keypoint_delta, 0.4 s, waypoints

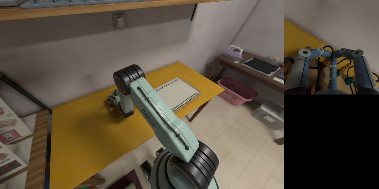R -246 612 558, -56 9 83, 83 -5 56, 4, tips 0 -11 132, 8 6 132, -4 8 132. Base. Head -34 49. Camera 713, 0 75 66, 100 0 0

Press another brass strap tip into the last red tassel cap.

R500500500478500485521497515t500488501i511504500m484504500 B500500500 E500500
